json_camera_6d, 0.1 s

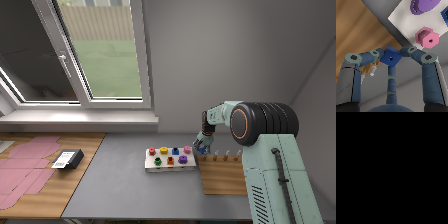R 217 236 796, 0 81 59, -29 -56 77, 37, tips 0 -26 146, 24 13 146, -23 13 147. Base. Camera 799, 0 -81 -58
{"arm": {"position": [0.217, 0.236, 0.796], "rotation": [-0.957, 0.174, -0.232, -0.290, -0.564, 0.773], "gripper": 0.037, "thumb": [0.000, -0.026, 0.146], "index": [0.024, 0.013, 0.146], "middle": [-0.023, 0.013, 0.147]}, "base": [0.000, 0.000, 0.000]}

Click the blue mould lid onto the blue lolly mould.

{"arm": {"position": [0.167, 0.226, 0.807], "rotation": [-0.980, 0.113, -0.162, -0.197, -0.583, 0.788], "gripper": 0.023, "thumb": [0.000, -0.020, 0.144], "index": [0.013, 0.009, 0.142], "middle": [-0.012, 0.009, 0.143]}, "base": [0.000, 0.000, 0.000]}
